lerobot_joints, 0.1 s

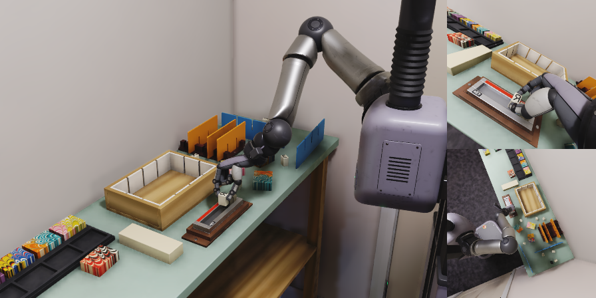R joints 127 35 38 136 34 50 -31, 437 -24 64, 11 43 -90, 97 -25 0, 9, tips 13 24 104, 13 54 105, 5 38 53, -9 35 47. Torso joints 695. Base. Camera 86 1042 734, 28 -85 -44, -95 -31 -1
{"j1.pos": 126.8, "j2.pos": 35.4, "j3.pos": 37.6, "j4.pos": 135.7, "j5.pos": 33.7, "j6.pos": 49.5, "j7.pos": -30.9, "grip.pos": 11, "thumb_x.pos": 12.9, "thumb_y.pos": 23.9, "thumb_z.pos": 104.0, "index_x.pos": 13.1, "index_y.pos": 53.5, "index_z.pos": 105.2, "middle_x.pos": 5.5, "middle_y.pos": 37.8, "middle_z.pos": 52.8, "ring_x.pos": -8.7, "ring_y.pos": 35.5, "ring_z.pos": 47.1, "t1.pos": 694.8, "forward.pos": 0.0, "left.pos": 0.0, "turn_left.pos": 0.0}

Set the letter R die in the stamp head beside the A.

{"j1.pos": 125.2, "j2.pos": 34.8, "j3.pos": 37.5, "j4.pos": 136.3, "j5.pos": 30.7, "j6.pos": 52.6, "j7.pos": -29.3, "grip.pos": 0, "thumb_x.pos": 13.8, "thumb_y.pos": 34.6, "thumb_z.pos": 101.1, "index_x.pos": 15.1, "index_y.pos": 42.8, "index_z.pos": 102.1, "middle_x.pos": 5.5, "middle_y.pos": 37.8, "middle_z.pos": 52.7, "ring_x.pos": -8.7, "ring_y.pos": 35.5, "ring_z.pos": 47.0, "t1.pos": 694.8, "forward.pos": 0.0, "left.pos": 0.0, "turn_left.pos": 0.0}
